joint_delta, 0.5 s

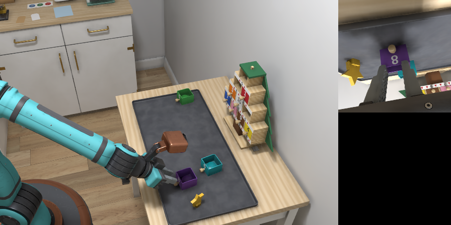R joints 20 -10 132 52 28 -73, 622 -117 64, 69 14 -71, -21 98 0, 24. Camera 487 -849 1050, 13 72 -68, 98 -18 -1

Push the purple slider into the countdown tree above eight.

R496521510544483449500
